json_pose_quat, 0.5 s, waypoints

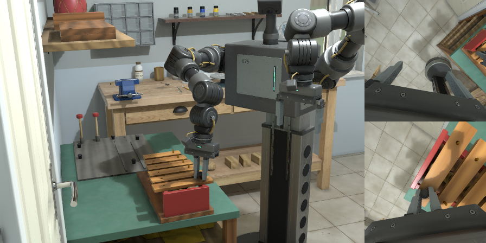R 563 65 132, 14 3 -99, 27 -96 1, 19. L 499 389 364, 0 0 -100, 0 -100 0, 110. Base. Camera 1559 967 740, -68 -67 -29, -70 72 -3
{"right": {"position": [0.563, 0.065, 0.132], "rotation": [0.007, -0.988, -0.135, -0.070], "gripper": 0.019}, "left": {"position": [0.499, 0.389, 0.364], "rotation": [0.000, 1.000, 0.000, 0.000], "gripper": 0.110}, "base": [0.000, 0.000, 0.000]}

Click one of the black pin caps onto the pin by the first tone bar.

{"right": {"position": [0.558, 0.063, 0.134], "rotation": [0.006, -0.989, -0.135, -0.066], "gripper": 0.030}}
